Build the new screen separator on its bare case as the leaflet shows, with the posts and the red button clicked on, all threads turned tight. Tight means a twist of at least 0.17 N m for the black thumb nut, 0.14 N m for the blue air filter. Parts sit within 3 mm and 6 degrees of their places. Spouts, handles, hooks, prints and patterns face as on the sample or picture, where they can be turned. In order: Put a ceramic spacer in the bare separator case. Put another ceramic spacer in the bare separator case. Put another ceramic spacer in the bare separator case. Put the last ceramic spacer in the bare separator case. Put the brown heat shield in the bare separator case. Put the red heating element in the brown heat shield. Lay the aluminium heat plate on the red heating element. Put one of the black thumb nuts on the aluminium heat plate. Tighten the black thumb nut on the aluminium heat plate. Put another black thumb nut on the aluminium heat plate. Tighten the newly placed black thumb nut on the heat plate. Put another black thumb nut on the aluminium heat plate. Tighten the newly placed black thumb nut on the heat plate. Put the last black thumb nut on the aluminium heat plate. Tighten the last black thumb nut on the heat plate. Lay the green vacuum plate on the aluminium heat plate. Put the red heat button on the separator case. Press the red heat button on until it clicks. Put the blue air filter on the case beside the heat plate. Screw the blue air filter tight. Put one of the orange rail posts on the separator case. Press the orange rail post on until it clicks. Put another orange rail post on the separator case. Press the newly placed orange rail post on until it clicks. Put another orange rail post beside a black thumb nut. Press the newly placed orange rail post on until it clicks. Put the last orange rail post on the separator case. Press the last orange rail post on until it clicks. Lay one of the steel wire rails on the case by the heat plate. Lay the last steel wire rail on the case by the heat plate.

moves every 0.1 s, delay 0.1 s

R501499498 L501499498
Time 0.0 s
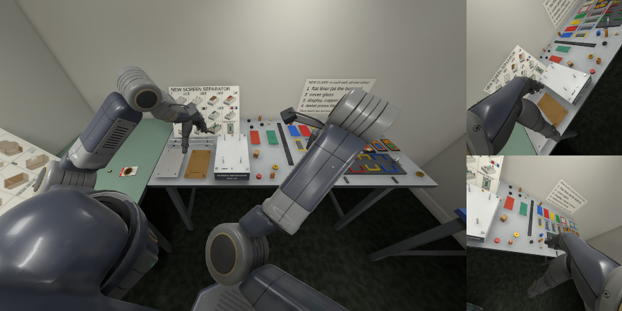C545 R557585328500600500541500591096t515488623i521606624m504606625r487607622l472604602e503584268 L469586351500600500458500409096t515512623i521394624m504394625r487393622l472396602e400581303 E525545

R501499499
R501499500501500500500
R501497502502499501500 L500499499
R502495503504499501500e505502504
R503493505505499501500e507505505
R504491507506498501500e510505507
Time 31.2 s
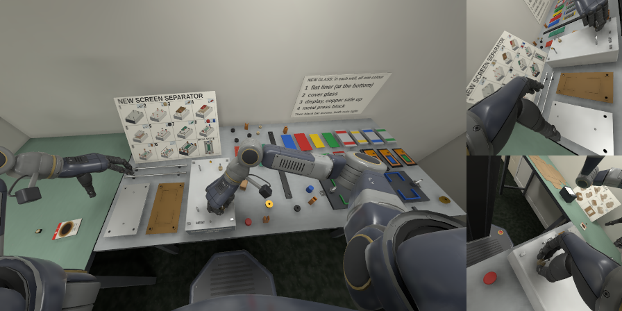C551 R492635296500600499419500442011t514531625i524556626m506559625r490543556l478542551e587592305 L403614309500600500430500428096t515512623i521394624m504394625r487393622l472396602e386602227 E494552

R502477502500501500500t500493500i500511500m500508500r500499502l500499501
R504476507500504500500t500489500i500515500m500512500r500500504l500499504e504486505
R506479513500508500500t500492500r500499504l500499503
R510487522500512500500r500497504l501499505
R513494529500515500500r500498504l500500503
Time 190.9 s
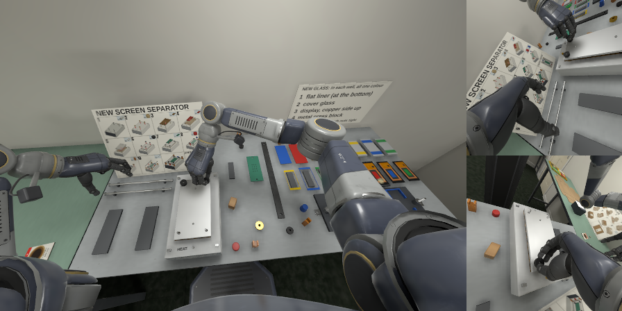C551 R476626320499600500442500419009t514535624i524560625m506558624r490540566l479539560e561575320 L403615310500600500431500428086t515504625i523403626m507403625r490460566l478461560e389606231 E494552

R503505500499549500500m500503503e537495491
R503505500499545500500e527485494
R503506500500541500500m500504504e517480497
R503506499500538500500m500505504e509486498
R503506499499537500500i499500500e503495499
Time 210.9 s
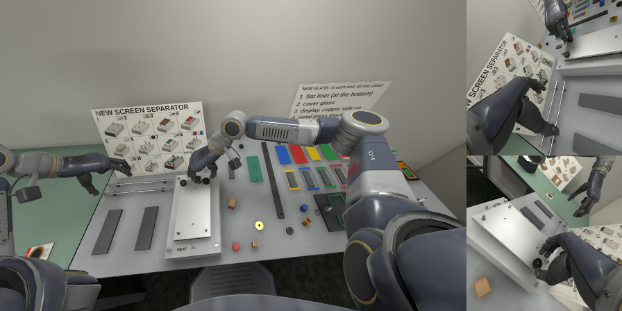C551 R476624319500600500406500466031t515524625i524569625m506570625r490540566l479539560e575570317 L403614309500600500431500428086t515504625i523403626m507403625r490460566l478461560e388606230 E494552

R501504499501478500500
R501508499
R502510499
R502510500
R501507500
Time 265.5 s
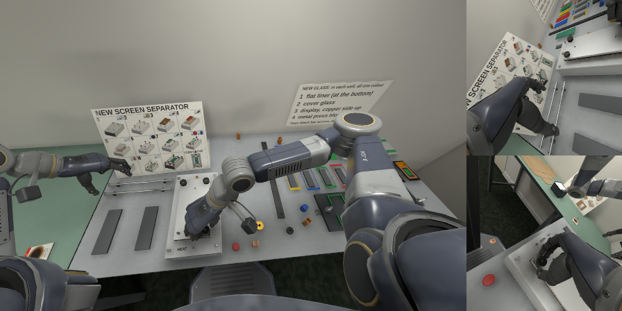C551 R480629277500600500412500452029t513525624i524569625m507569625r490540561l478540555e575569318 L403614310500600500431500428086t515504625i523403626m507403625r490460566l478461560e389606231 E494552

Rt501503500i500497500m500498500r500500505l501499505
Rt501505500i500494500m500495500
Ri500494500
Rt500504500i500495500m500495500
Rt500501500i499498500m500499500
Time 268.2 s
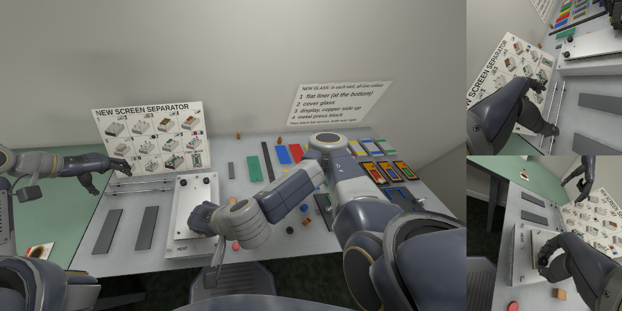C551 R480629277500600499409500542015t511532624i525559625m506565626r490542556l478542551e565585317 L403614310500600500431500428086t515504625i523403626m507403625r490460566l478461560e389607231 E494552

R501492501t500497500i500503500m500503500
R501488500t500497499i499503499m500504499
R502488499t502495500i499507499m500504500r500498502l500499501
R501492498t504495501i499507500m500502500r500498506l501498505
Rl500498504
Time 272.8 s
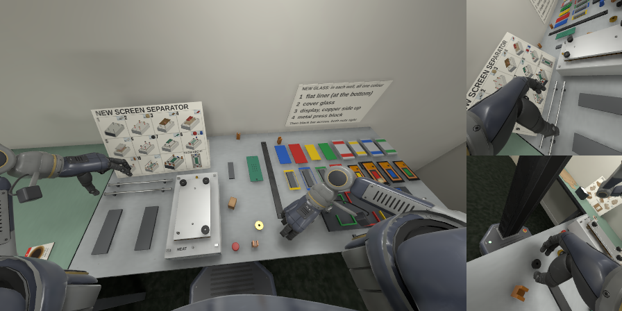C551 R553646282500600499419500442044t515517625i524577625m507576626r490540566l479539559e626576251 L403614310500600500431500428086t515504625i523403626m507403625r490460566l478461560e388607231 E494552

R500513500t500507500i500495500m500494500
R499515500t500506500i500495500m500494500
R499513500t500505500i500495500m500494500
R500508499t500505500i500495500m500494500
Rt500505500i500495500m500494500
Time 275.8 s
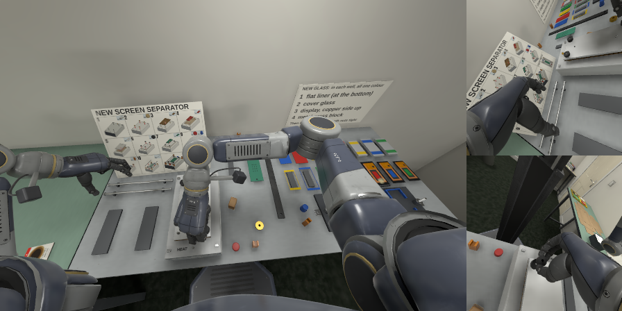C551 R477622276501600500482500402016t516532624i524564626m506561625r490543556l478542551e555575320 L403614310500600500431500428086t515504625i523403626m507403625r490460566l478461560e389607231 E494552

R457501495501487501500e445497492
R468504496500490501500e459499491
R479506497500494501500t500514496i499492497m500493497
R491506499t500512497i499493498m500494498
R498505499500499500500t500511497i499494498m500495498
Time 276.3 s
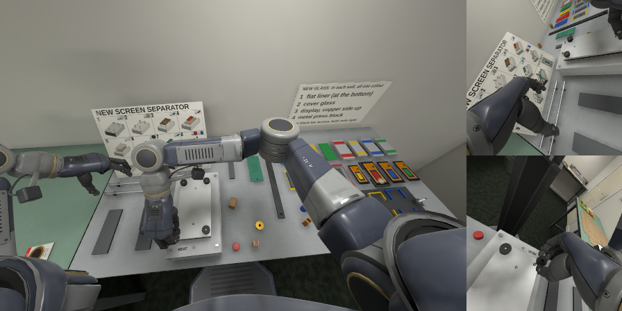C551 R459623275500600500501500400016t515532624i524564625m506561625r490543556l478542551e530573317 L403615310500600500431500428086t515504625i523403626m507403625r490460566l478461560e389607231 E494552

R501503500t500512496
hold
hold
hold
R502500499501500501500
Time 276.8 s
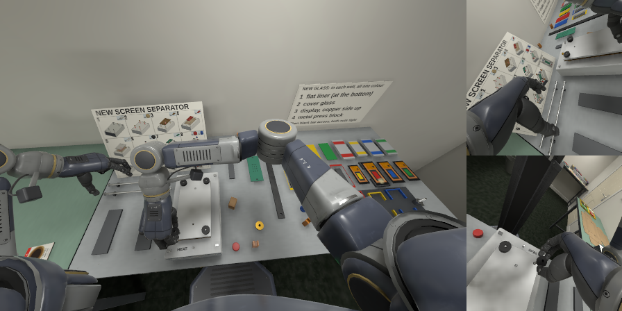C551 R458625275501600500501500400016t514531624i524564625m506562626r490543556l478542551e528574316 L403614310500600500431500428086t515504625i523403626m507403625r490460566l478461560e389607231 E494552

R503501499
R504503500
R503504500t502512497
R502505499500501500500
R501505499
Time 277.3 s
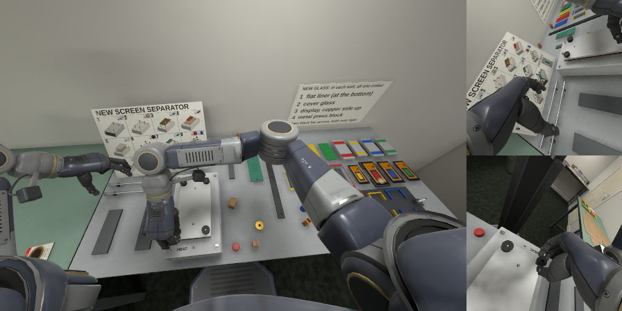C551 R459626275500600500501500400016t515531624i524564625m506562626r490543556l478542551e529575316 L403614310500600500431500428086t515504625i523403626m507403625r490460566l478461560e389607231 E494552

hold
hold
hold
R501501499
R501503499
R501504499
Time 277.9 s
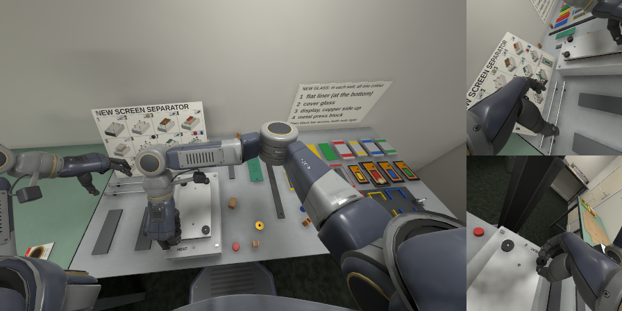C551 R459628275500600500500500400016t515531624i524564625m506562626r490543556l478542551e530576316 L403614310500600500431500428086t515504625i523403626m507403625r490460566l478461560e389607231 E494552

R501503499500502501500
R501501499500513501500
R501501499500526500500t501514496i498493498m500494497e524502506
R501501500500538500500t502516495m500493497
R502501500500545500500t502517494i498492497e540496508
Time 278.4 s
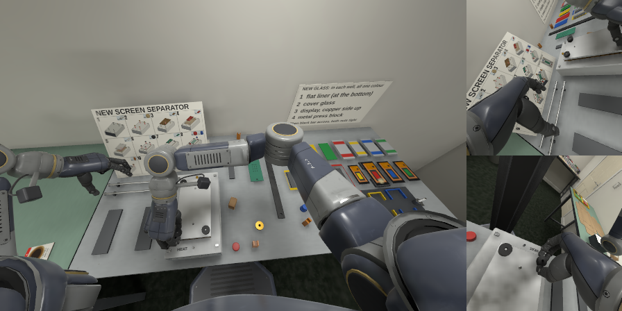C551 R459629275500600500487500401016t515531624i524564625m506561625r490543556l478542551e535577318 L403615310500600500431500428086t515504625i523403626m507403625r490460566l478461560e389607231 E494552

R502501500500547501500
R501501500500545501500t503517495
R502501499500543500500m500492497
R502501499500541500500e513502500
R502501498500540500500e508531494
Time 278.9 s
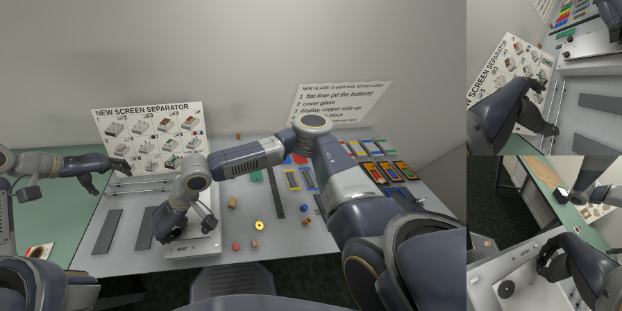C551 R459629276500600501415501448016t515532624i524564625m506561625r490543556l478542551e551572321 L403614310500600500431500428086t515504625i523403626m507403625r490460566l478461560e389607231 E494552

R502501499500541501500e500537491
R502501499500543501500
R501501499500546500500
R501501499500547500500
R501500499501542501500e461515489
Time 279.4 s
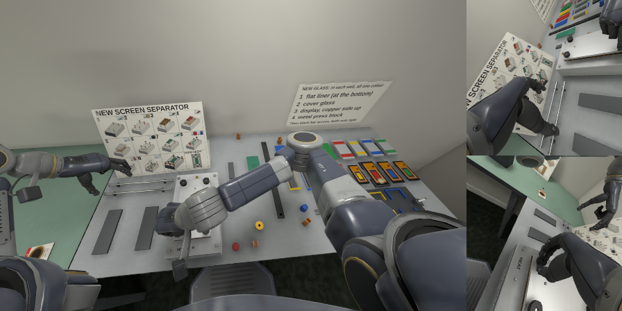C551 R459629275500600500403500524016t515532624i524564625m507561625r490543556l478542551e548586317 L403615310500600500431500428086t515504625i523403626m507403625r490460566l478461560e389607231 E494552

R501500499501534501500
R501500499500520500500
hold
hold
Rt502513497i499493499m499494498
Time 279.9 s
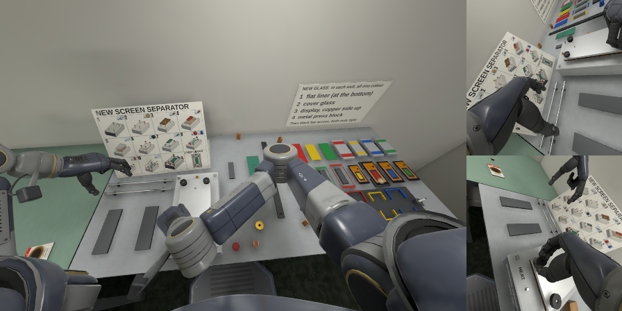C551 R460629275500600500426500567016t515532624i524564625m507561625r490543556l478542551e535592312 L403614310500600500431500428086t515504625i523403626m507403625r490460566l478461560e389607231 E494552

R501499499t501504499i500498499m500498499
R501497499t500499500i500501500m500501500
R501494499t500498500i500502500m500502500
R501490498t500497500i500503500m500503500
R501489498i500503500
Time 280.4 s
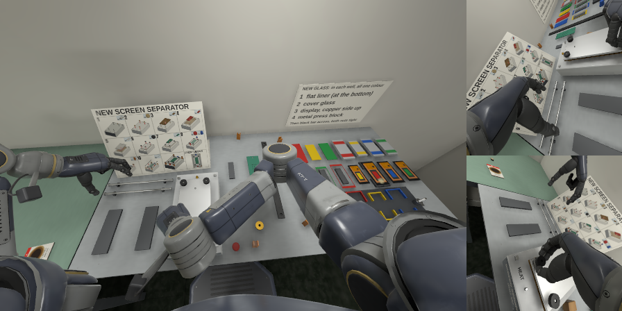C551 R460627275500600500426500567020t515529625i524566625m506563625r490543556l478542551e534591312 L403614310500600500431500428086t515504625i523403626m507403625r490460566l478461560e389607231 E494552

R501491498t500497500i500501500m500503500
R501493499i500499500r500499502l500500503
R501496499m500502500r500498506l500499503
Rr500499504l501498506
Rr501497504l501499503
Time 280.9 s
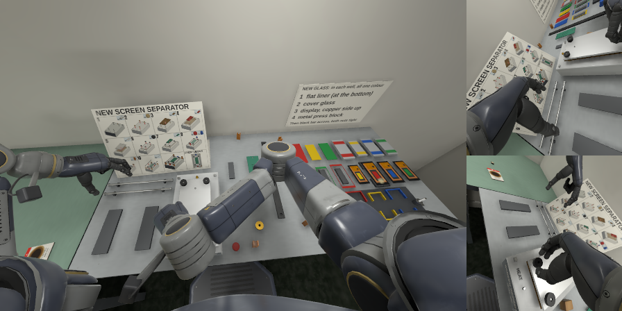C551 R460623275500600500426500567026t514526625i524567625m506567625r490541560l478541554e533590313 L403614310500600500431500428086t515504625i523403626m507403625r490460566l478461560e389607231 E494552

Ri500501501r501498504
R501499499500498500500t501506500i500498501m500495500r500500505l500499503
R501499499500485500500i500496500e516493507
R501500500501470500500t500506500i500494500m500495500
R502500500500459500500t500501500i500498500m500499500
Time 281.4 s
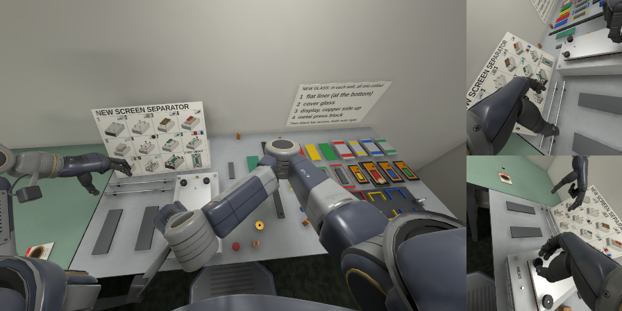C551 R460623275500600500416500554017t515531625i524564626m506563626r490540566l478539559e535589314 L403614310500600500431500428086t515504625i523403626m507403625r490460566l478461560e389607231 E494552

R502500499500452500500t501513496i499493498m500494497r500500499l501500499e543481512
R501499500500452500500t500505499i499497499m500497499r500499500l501500500
R501499500500455500500t501516494i499492497m500492497r500500498l501500499
R500499500499457501500t503522490i498488496m499489495r500500497l500500497
R500498500499458501500t500496501i500503501m500502501r500500501l500500501
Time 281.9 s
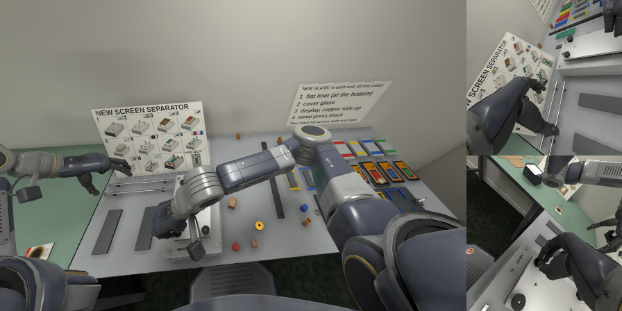C551 R460624275501600501404501473000t516545621i523556623m506555623r490540565l479539558e552580319 L403614310500600500431500428086t515504625i523403626m507403625r490460566l478461560e389607231 E494552

R500498500499458501500t499488504i501505502m500505503r500500502
R500500499500453500500t499488504i501503502l500500502
R500500499500448500500l500500501e463500497
R500499499500445500500
R500499499500445500500e451489492
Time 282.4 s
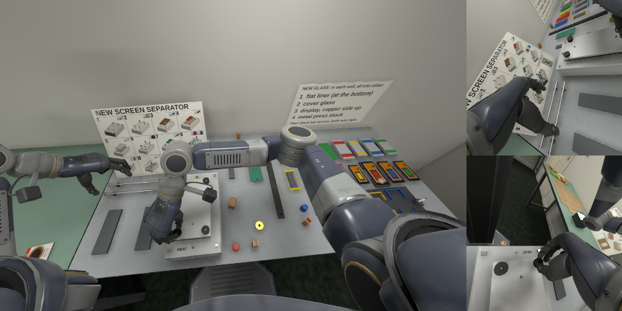C551 R459623275500600500460500408009t515535624i524559626m506559625r490540566l479539559e543581318 L403614310500600500431500428086t515504625i523403626m507403625r490460566l478461560e389606231 E494552

R501500498500445500500e449482489
R501500499501445500500
R501500499501445500500e452484480
R501500499501445500500e456473479
R501499499501451500500e463471480
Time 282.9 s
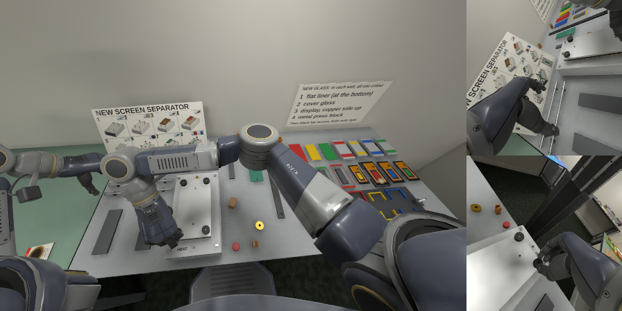C551 R459624275500600500559500419009t515535624i524559626m506559625r490540566l478539560e517573311 L403614310500600500431500428086t515504625i523403626m507403625r490460566l478461560e389607231 E494552

R501499499500459500500
R501504499500474500500
R501509500
R501508500500509500500e503503502
R501504500500525500500e512504509
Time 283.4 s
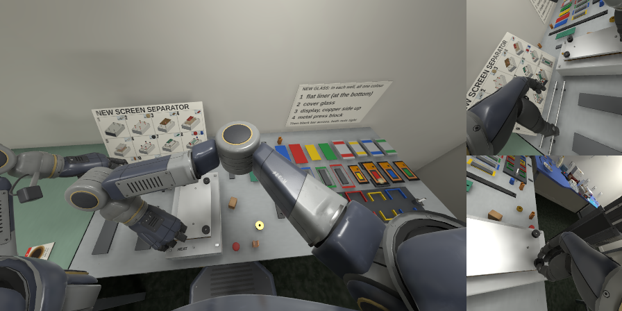C551 R459625275500600500590500457009t515535624i524559626m506558624r490540566l478539560e505567304 L403615310500600500431500428086t515504625i523403626m507403625r490460566l478461560e389607231 E494552

R501504500501540501500e524508517
R501504500501550501500e535512522
R501504501500555501500m500502502e544512524
R501503501500557500500e549512522
R501503501500557500500e553509519
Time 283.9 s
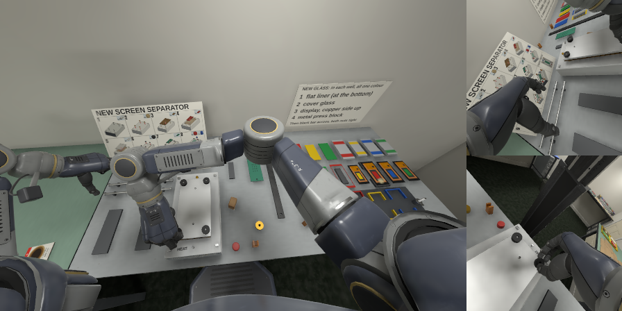C551 R459626275499600501540501408009t515534624i524559626m506558624r490540566l478539560e519570313 L403615310500600500431500428086t515504625i523403626m507403625r490460566l478461560e389607231 E494552

R501504501500557501500m501502503
R502504501500556501500e552498512
R502504501500554500500e543490508
R502504501499549500500e533483505
R503504500499541500500m500503503e521477503
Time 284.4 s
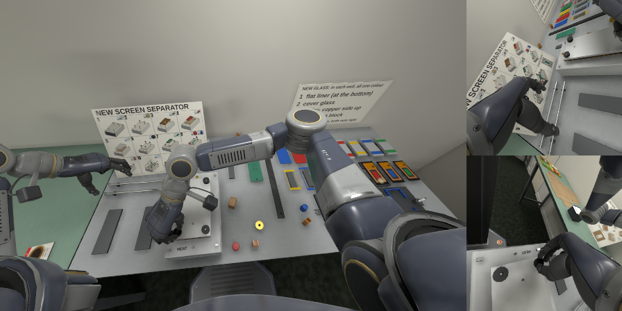C551 R459625275500600501435501424009t515534624i524559626m507558625r490540566l478539560e545570321 L403614310500600500431500428086t515504625i523403626m507403625r490460566l478461560e389607231 E494552

R503504500500536500500e510475502
R504505500500534499500e505489500 Le500501501
R504505499499534499500m500504503e504518499
R504505499499535499500e502538498
R503505499499537500500m500504503e494551493
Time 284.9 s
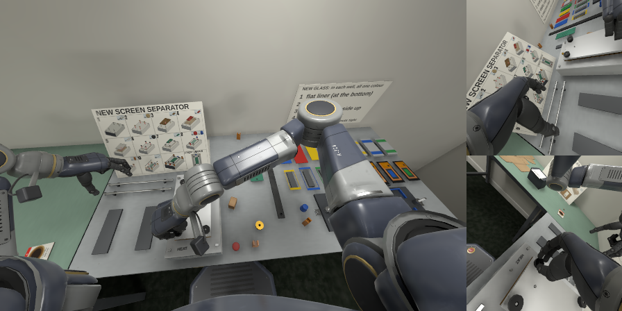C551 R459625275499600501403500474009t515534624i524559626m506558625r490540566l478539560e552564322 L403614310500600500431500428086t515504625i523403626m507403625r490460566l478461560e389607232 E494552

R503505498499544500500m500504503e480555488
R502505498499550499500e464541487
R502504498499547499500m500504503
R502503498499538500500m500505503
R502499499499522500500
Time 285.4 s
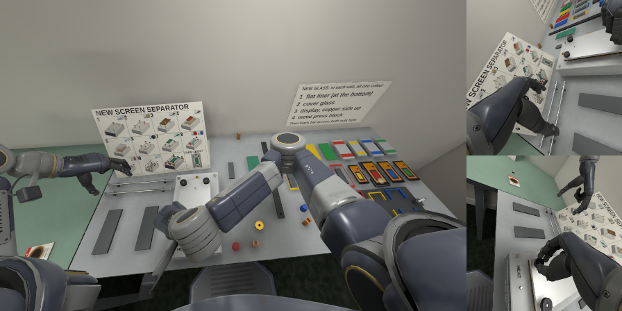C551 R459625275499600501418499557009t515534624i524559626m506559625r490540566l478539560e538585316 L403614310500600500431500428086t515504625i523403626m507403625r490460566l478461560e389607231 E494552

R503494499500506499500
R502494500500487499500
R501497499499471500500m500499499e531491510
R502499499499461500500m500497498
R502499499500455500500m500497498e542485510
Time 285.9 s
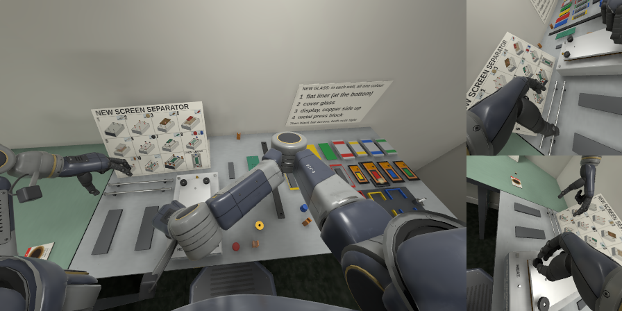C551 R460624275501600501409500542011t515534624i524559626m506562627r490540566l478539560e539584316 L403614310500600500431500428086t515504625i523403626m507403625r490460566l478461560e389607231 E494552

R501500499500454500500
R501499500499457501500m500499499
R500499500499459501500
R500498500499459501500
R500498500500458501500
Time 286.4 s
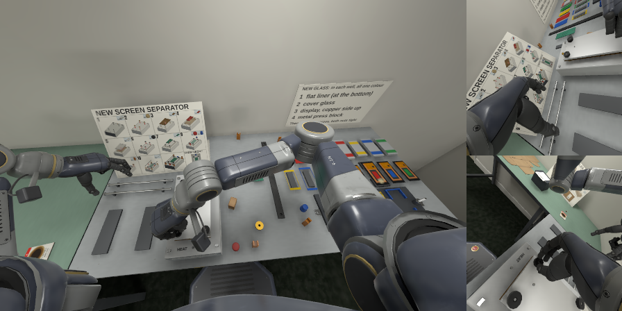C551 R460624275501600501405501469010t515534624i524559626m506559625r490540566l478539560e553578319 L403614310500600500431500428086t515504625i523403626m507403625r490460566l478461560e389607231 E494552

R500499499500456500500
R501500499500451500500
R501500499500448500500e460501495
R500500499500446500500
R500499499500445500500e448485490
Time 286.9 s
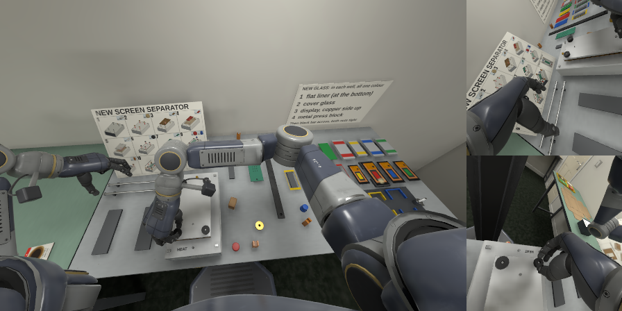C551 R460624275500600501472501404010t515534624i524559626m506559625r490540566l478539560e540580318 L403614310500600500431500428086t515504625i523403626m507403625r490460566l478461560e389607231 E494552

R501500498500445500500e447481486
R501500499501445500500
R501500499501445500500e452482478
R501499499501448500500e461479479
R500499499500456500500
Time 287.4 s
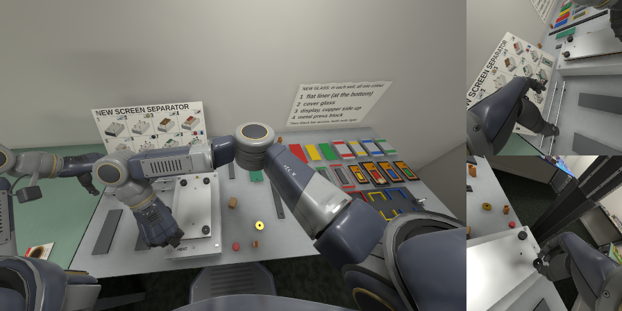C551 R459624275500600500568501427010t515534624i524559626m506559625r490540566l478539560e514572310 L403614310500600500431500428086t515504625i523403626m507403625r490460566l478461560e389607231 E494552

R501502499500467500500e481492486
R501507500500483500500
R502510500501501500500
R502506499501520500500
R501504500500535501500e519508514
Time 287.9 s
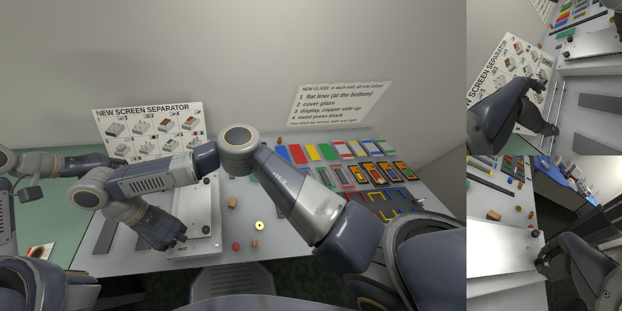C551 R459626275500600500590500457009t515534624i524558626m506558624r490540566l478539560e505569304 L403615310500600500431500428086t515504625i523403626m507403625r490460566l478461560e389607231 E494552

R501504500500546501500i500501500m500501502e531510520
R501504501500553500500e539513522
R501504501500556500500t501501500e547514522
R501504501500557500500m500502503e553512520
R502504501500557500500e554511516
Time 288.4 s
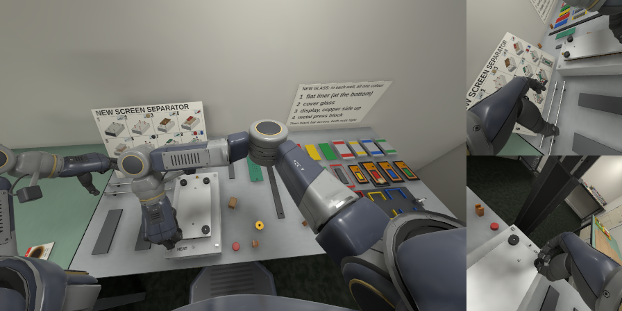C551 R459626275500600500518500402010t515534624i524559626m506558624r490540566l478539560e522573314 L403614310500600500431500428086t515504625i523403626m507403625r490460566l478461560e389607232 E494552

R502504501500556500500e553507512
R502504501500555500500m501503503e550500509
R502504501500553500500e541493506
R503504500500547500500e529486504
R503505500500542500500e519497501
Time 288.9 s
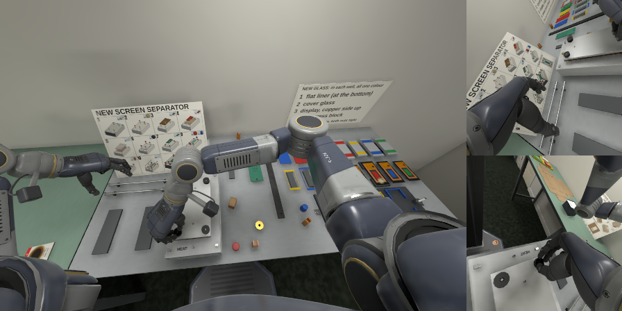C551 R459625275499600501427500432009t515535624i524559626m507558625r490540566l478539560e548574320 L403614310500600500431500428086t515504625i523403626m507403625r490460566l478461560e389607232 E494552

R503505500500540499500m500503503e511509499
R503505499499540499500m500504503e503512498
R503505499499539500500
R503505499500541499500
R503505499499546499500
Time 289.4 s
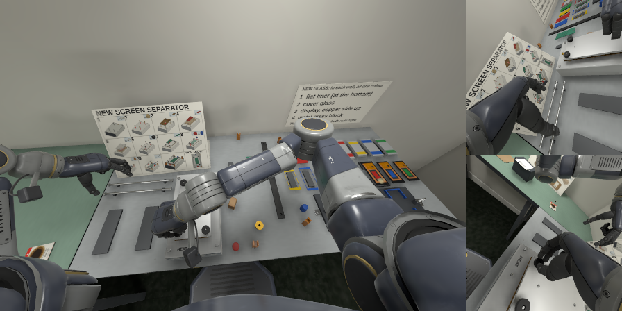C551 R459626275499600501400499498009t515535624i524559626m506558625r490540566l478539560e552575320 L403615310500600500431500428086t515504625i523403626m507403625r490460566l478461560e389607231 E494552

R502505498499547500500m500504503e462520491
R502505498499543500500e459514490
R502503498499534500500m500505503
R503498498499519499500
R503494499m500505503
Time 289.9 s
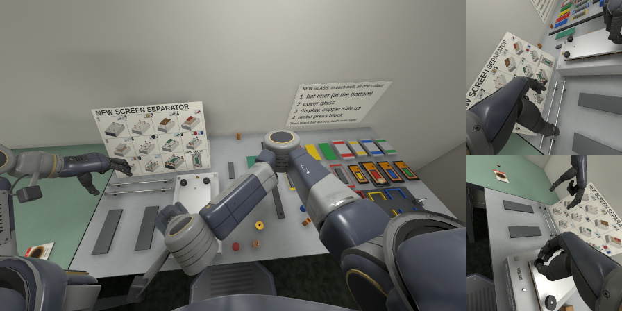C551 R459625275499600501424499565009t515535624i524559626m506559626r490540566l478539560e534583316 L403615310500600500431500428086t515504625i523403626m507403625r490460566l478461560e389607232 E494552

R502495500
R501497499m500498499
Rm500497497
Rm500497498
R501500499500496501500m500498499
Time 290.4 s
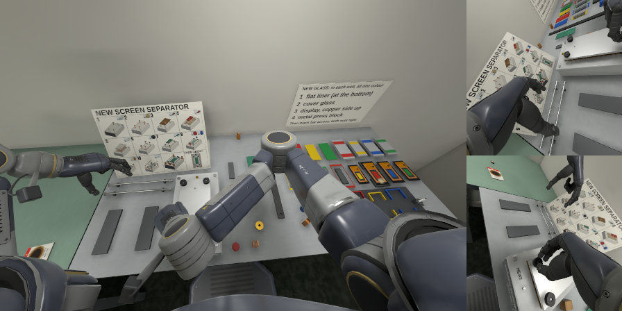C551 R460624275500600500425500567010t515535624i524559626m506560626r490540566l478539560e532583315 L403614310500600500431500428086t515504625i523403626m507403625r490460566l478461560e389607231 E494552

R501500499500483501500
R502500500500468500500e534491509
R502499500500459500500
R502499499500454500500e540477510
R501500499500456500500
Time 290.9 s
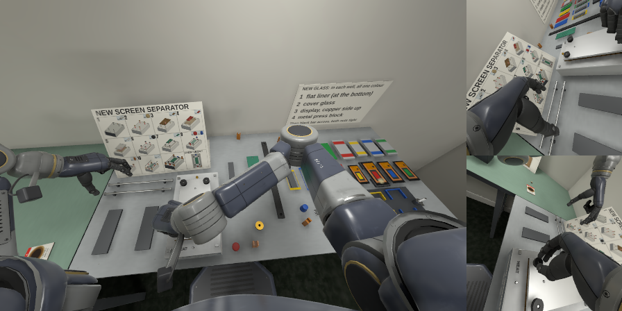C551 R460624275500600500403500522009t515535624i524559626m506559626r490540566l478539560e544580318 L403614310500600500431500428086t515504625i523403626m507403625r490460566l478461560e389607231 E494552

R500499500500460500500
R500499500499462500500
R500499500499462501500
R501499500500461501500
R501499499500458501500
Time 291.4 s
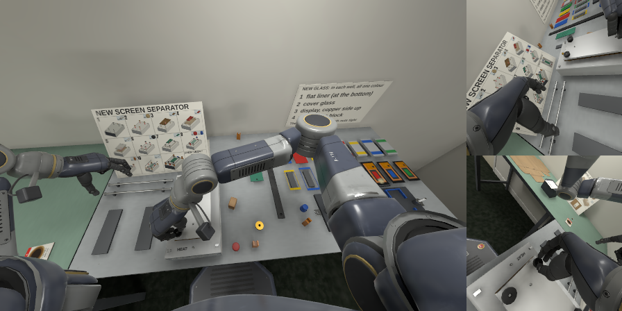C551 R460624275500600501414500450009t515535624i524559626m506559626r490540566l478539560e553573320 L403615310500600500431500428086t515504625i523403626m507403625r490460566l478461560e389607231 E494552

R501500499500453500500e473508497
R500500498500449500500
R500499499500447500500
R501500499500445500500e449494489
R501500499501445500500e447484486
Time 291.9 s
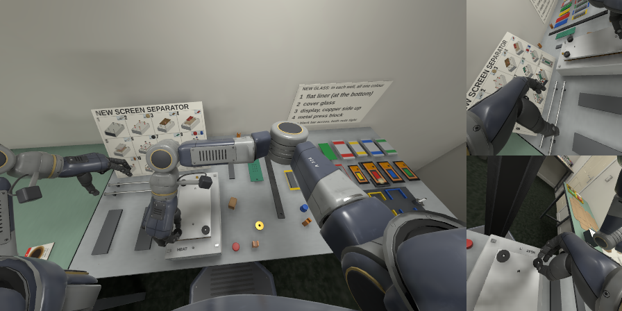C551 R460624275500600500488500401009t515535624i524559626m506559626r490540566l478539560e536577318 L403615310500600500431500428086t515504625i523403626m507403625r490460566l478461560e389607231 E494552

R500499499501445500500e449481482
R500499499501445500500
R501500499501447500500
R501500499501454500500
R501501499501464500500e477490484
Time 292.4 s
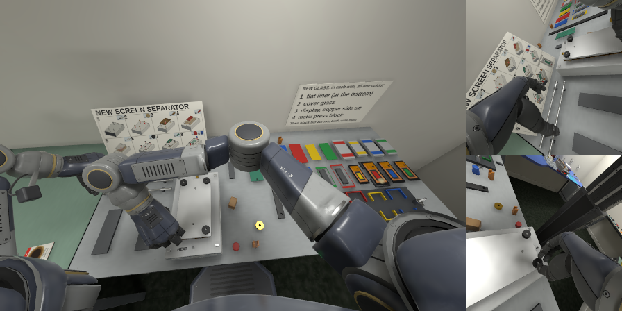C551 R459623275499600500572501431009t515535624i524559626m506559626r490540566l478539560e511570308 L403614310500600500431500428086t515504625i523403626m507403625r490460566l478461560e389607231 E494552

R502506499501480500500
R502510500500497500500
R501507500500516500500
R500504500501532500500e518506512
R500504501500545501500m500502501e528508519
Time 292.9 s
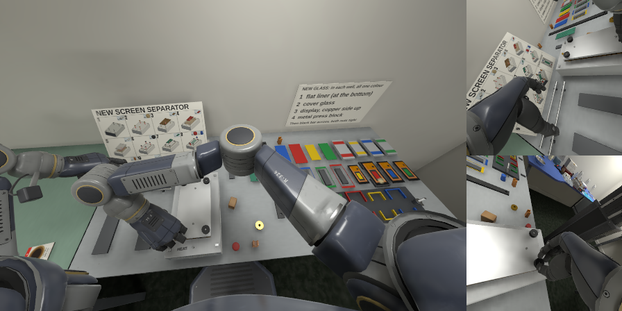C551 R459626275500600500583500445009t515535624i524559626m506558624r490540566l478539560e506569305 L403614310500600500431500428086t515504625i523403626m507403625r490460566l478461560e389607232 E494552

R501504501500553501500t499500500e539512523
R501504501500556500500t499499500m500502502e546516522
R501504501500556500500e552514520
R501504501501557500500e554510517
R502504501501557500500e554507513
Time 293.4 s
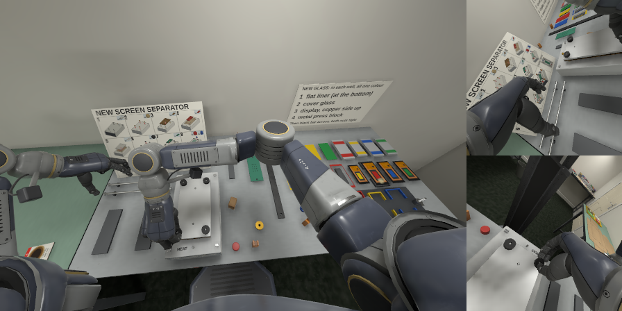C551 R459626275500600500501500400009t515535624i524559626m506559624r490540566l478539560e527574316 L403614310500600500431500428086t515504625i523403626m507403625r490460566l478461560e389607231 E494552

R502504501500555500500m500502503e550502509
R502504501500553501500e542494506
R502504501500548500500t500499501m500503503e532487505
R503505500499543500500e522495502
R503505500499541500500t501500500e514516497
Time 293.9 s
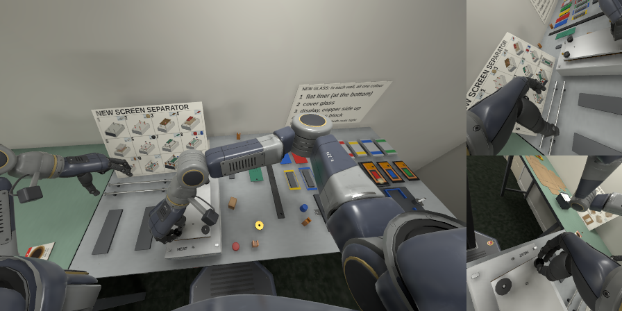C551 R459626275500600501419500441010t514534625i524560626m506558625r490540566l478539560e550572321 L403615310500600500431500428086t515504625i523403626m507403625r490460566l478461560e389607232 E494552

R503505499500542499500e507540492
R503505499500543499500m501504503e497554485
R503505499499546500500t500501500e485556478
R502505499499550500500e471542480
R502504498499550500500m500504504e461524484
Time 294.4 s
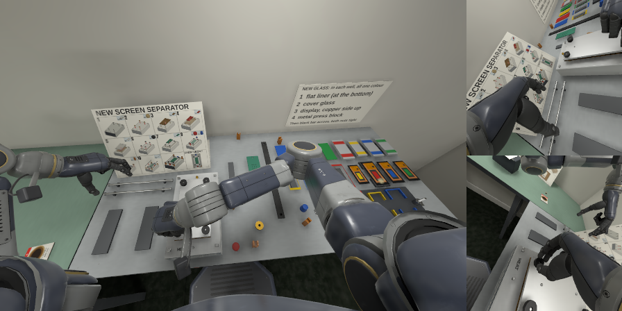C551 R459626275499600501402499518010t515534624i524559626m507558625r490540566l478539560e550591315 L403614310500600500431500428086t515504625i523403626m507403625r490460566l478461560e389607231 E494552

R502504498499544500500e460514485
R502501498499530499500
R503497498499514499500m500505503
R502495499499496500500
R502496500499479500500
